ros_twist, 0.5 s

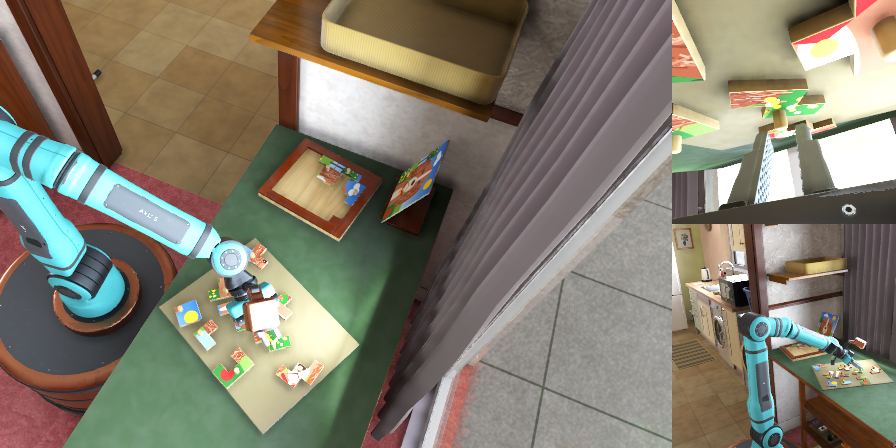R 666 -180 49, 54 -54 -65, 71 71 0, 22. Camera 783 -594 1239, 0 54 -84, 99 13 8

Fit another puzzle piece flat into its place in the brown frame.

twist: {linear: {x: 0.008, y: -0.007, z: -0.017}, angular: {x: -0.01, y: 0.00, z: 0.00}}
gripper: {position: 0.022}
